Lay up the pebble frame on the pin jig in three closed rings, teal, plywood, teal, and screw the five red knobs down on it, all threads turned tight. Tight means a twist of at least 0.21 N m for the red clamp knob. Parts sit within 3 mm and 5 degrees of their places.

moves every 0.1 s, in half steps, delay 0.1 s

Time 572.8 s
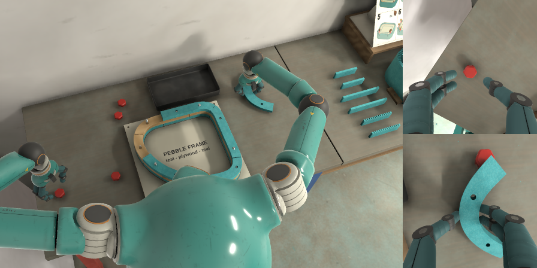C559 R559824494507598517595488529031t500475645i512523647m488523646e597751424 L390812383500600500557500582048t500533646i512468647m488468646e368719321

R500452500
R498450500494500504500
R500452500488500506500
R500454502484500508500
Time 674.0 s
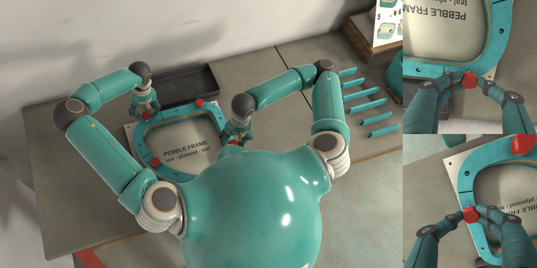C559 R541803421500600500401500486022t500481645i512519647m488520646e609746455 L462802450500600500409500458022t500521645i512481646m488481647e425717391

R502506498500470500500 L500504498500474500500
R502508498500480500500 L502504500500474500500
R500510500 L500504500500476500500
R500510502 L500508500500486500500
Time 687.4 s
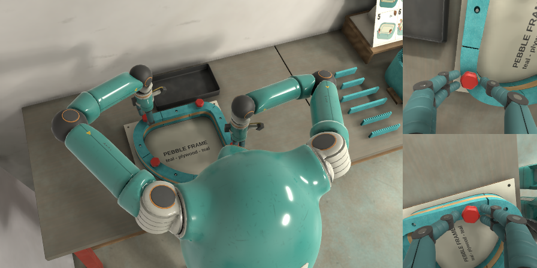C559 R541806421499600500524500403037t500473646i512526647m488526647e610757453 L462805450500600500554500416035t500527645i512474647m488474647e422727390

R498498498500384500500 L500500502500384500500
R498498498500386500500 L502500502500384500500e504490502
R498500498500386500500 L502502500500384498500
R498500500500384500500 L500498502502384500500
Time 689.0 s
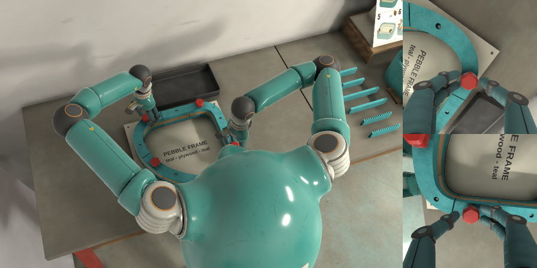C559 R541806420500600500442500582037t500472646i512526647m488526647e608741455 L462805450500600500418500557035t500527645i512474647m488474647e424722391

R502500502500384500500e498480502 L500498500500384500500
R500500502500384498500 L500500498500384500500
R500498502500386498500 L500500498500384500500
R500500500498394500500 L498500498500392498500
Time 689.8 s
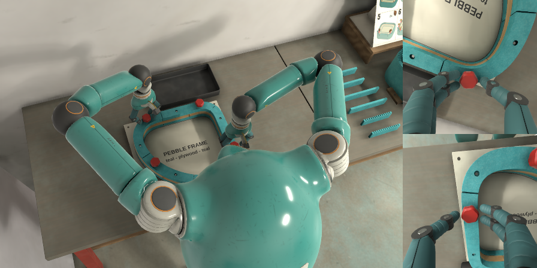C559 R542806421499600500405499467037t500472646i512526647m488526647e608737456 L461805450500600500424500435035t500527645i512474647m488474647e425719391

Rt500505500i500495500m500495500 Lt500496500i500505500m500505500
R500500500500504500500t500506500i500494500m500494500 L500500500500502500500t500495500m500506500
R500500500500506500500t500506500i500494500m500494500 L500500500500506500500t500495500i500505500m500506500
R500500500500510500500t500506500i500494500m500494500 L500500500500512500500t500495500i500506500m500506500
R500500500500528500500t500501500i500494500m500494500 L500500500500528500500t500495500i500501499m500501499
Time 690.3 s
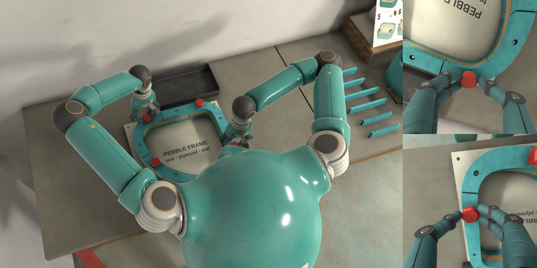C559 R542806421500600500405499470027t500477646i512521647m488521647e608737456 L462805450500600500422500437027t500522645i512478647m488478647e425720391

R500500498500550500500t500502499i500498499m500498499 L500500500500550500500t500496498i500504498m500505498e502498500
R500500498500578500500t500510496i500493497m500493497 L500500500500578500500t500488495i500510496m500511496
R500502498500600500500t500519492i500488495m500487495 L500500502500602500500t500481492i500517495m500517494
R500500498500610500500t500524490i500484494m500482493e498510500 L500500502500612500500t500480491i500517494m500518493
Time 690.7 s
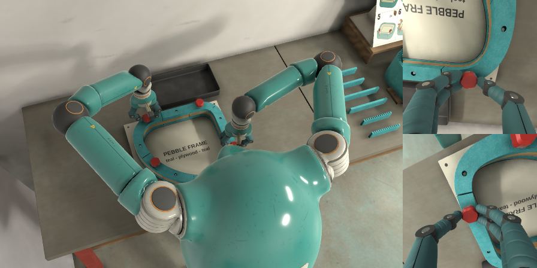C559 R542806421500600500400500507024t500478646i512519647m488520647e608738456 L461805450500600500404500471024t500520645i512479646m488480647e425720391

R498500498500614500500 L500500500500614500500
R498500498500614500500t500521491i500484494 L500500500502614502500
R498500500500612502500 L500500500502614502500m500517494
R498500500500612502500 L500500500500614500500e500502500
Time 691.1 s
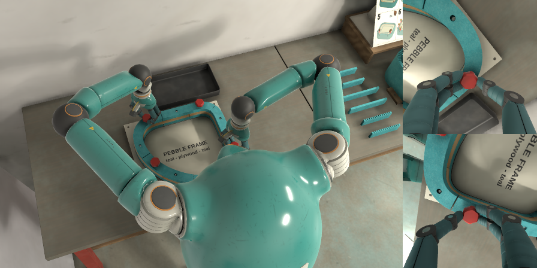C559 R541806420500600500440500580022t500480645i512518646m488520647e608741456 L462805450500600500415500553022t500520645i512481646m488481646e424722391

R498500500500612500500 L500500500500612500500
R498500500500612500500 L500500500500614502500
R498500500500614500500e498510500 L500500500500614502500
R498500500500614500500 L500500500500614500500
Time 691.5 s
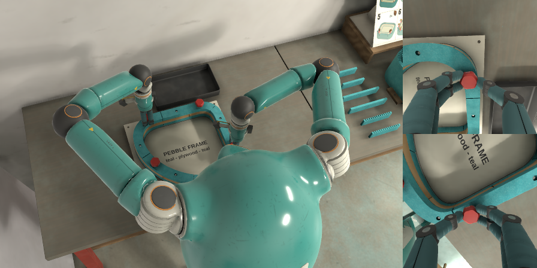C559 R541806420500600500520500598022t500480645i512518646m488520647e608745455 L462805450500600500486500599022t500520645i512481646m488481646e424724391

R500500500500612500500 L500500500500614500500
R500500500500612500500 L500498500500614500500
R500500500500612500500 L500498500502614500500e500500498
R500500500502612502500 L500500500502614500500
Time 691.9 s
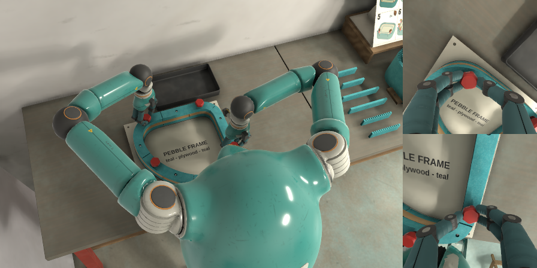C559 R541806421500600500587500548022t500480645i512518646m488520647e608748455 L462805450500600500566500575022t500520645i512481646m488481646e423726391

R500500500502612502500 L500500500502614500500
R500500500500614500500 L500498500500612500500
R500500500500614500500 L498498500500614500500
R500500500500612502500 L498500500500614500500
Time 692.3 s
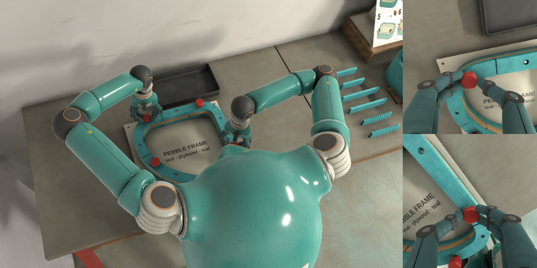C559 R541806421500600500594500465022t500480645i512518646m488519646e609752454 L462806450500600500600500498022t500520645i512481646m488481646e423727390

R500500500500612502500e502514498 L500500500502614500500e498498500
R502500500500612500500 L500498500502614500500
R502500500500612500500 L498498500500614500500
R500500500502612500500 L498500500500614500500
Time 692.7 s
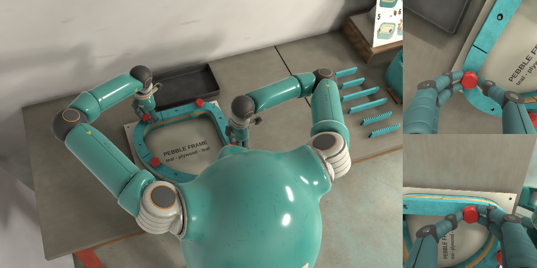C559 R541806421500600500535500406022t500480645i512518646m488519646e610755453 L462806450500600500563500423022t500520645i512481646m488481646e422727390

R502500498502614500500 L498500500500614500500
R502500498500614502500 L498498500500614500500
R502500500500604502500 L498500500500606502500e500498500
R500500500500564500500 L500500500500566500500
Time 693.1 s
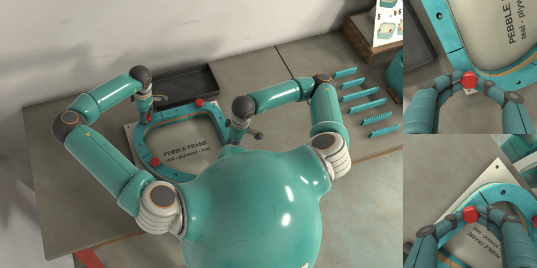C559 R542806421499600500452499412022t500480645i512518646m488519646e610761451 L462806450500600500482500402022t500520645i512481646m488481646e422729389

R500500500502524498500 L500498500500522500500
hold
R500500500500500500500
hold
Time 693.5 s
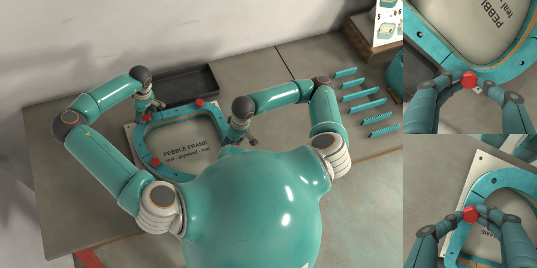C559 R542806421500600500429500430022t500480645i512518646m488519646e609762451 L462806450500600500454500411022t500520645i512481646m488481646e422728390

hold
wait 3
R500500500500498500500t500511496i500492497m500491497 L500498500500498500500t500490496i500508498m500509497
R500500500500494500500t500499500i500499500m500499500 L500498500500496500500t500499500i500501500m500501500
R500500500500486500500t500499500i500501500m500501500 L500498500500486500500t500501500i500499500m500499500
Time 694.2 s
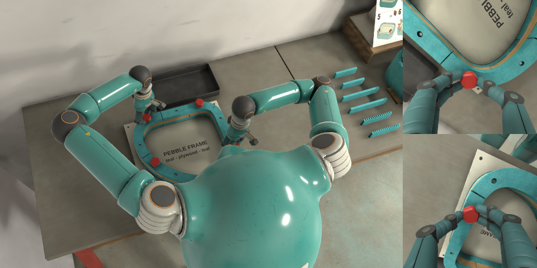C559 R542806421500600500429500429022t500480645i512518646m488520647e610762451 L462806450500600500455500411022t500520645i512481646m488481647e422728390

R500500500500470500500t500498500i500503500m500503500 L500498500500470500500t500502500i500497500m500497500
R500500502500436498500t500497500i500504500m500504500 L500498500500436500500t500503500i500496500m500497500
R500500502500402498500t500495500i500506500m500505500 L502500500500402500500t500503500m500497500
R498500502500388500500m500504500e500472508 L502500500500388498500t500503500e502494502
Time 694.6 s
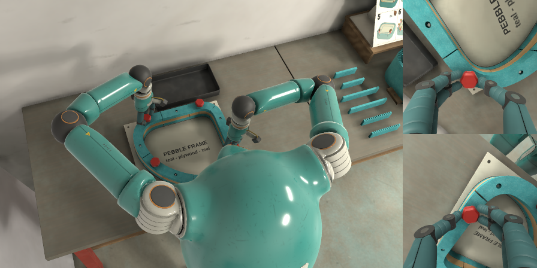C559 R541806421500600500451500413028t500477646i512522647m488523647e610761451 L462805450500600500481500402028t500523645i512477646m488478647e422728390

R498500500500386500500i500503500 L502500500500384498500i500498500m500497500
R498500500500386500500m500501500 L500500500500384500500
R498500500500384500500 L500502500500384500500t500501500
R498498500500384500500 L500500502500384500500e504492502
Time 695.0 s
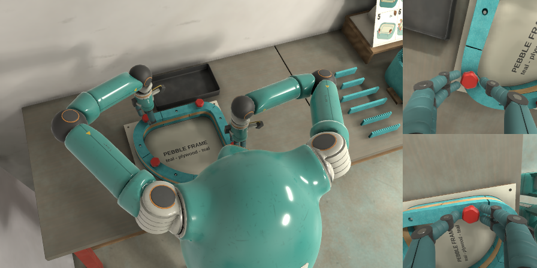C559 R541807421500600500534500406036t500473646i512526647m488526647e609756453 L462805450500600500562500422034t500526645i512475647m488475647e422727390

R498500498500386498500 L502500502500384500500
R498500498500386498500 L502500502500384500500
R498500498498384500500 L500500500500384498500
R500498498498384500500 L498498502500384498500e502490500
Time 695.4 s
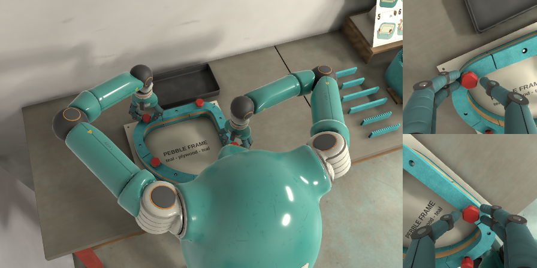C559 R541806421500600500590500456037t500473646i512526647m488526647e609752454 L462805450499600500599501488035t500527645i512475647m488474647e423726390

R500500498500386500500 L500498502500384500500
R500500498500386500500e496478506 L500500502500384500500
R500500498500384500500 L498502500500384500500
R500500500500384500500 L498500500500384500500
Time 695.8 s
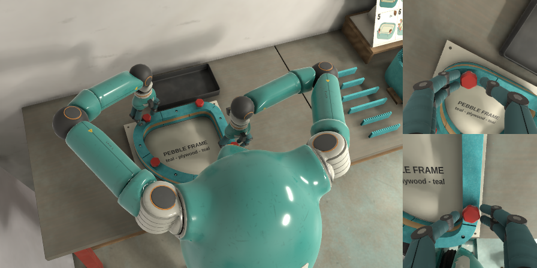C559 R541807420500600500586500551037t500473646i512526647m488526647e608747455 L462805450500600500564500577035t500527645i512475647m488474647e424725391

R500498500500386500500 L498496500500384500500e504488500
R502500498500386498500 L498500500500384500500
R502500498500384500500 L498500500500384500500
R502500500500384500500 L498504498500384498500
